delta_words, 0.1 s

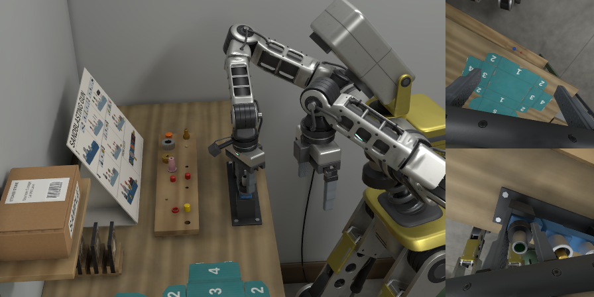R 27 1147 1584, 0 100 0, -57 0 82, 33. L 162 889 1214, 0 100 0, 32 0 -95, 110. Camera 1244, -2 55 84, 100 3 0

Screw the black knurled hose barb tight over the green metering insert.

R right 0 cw 30 close 12 L right 0
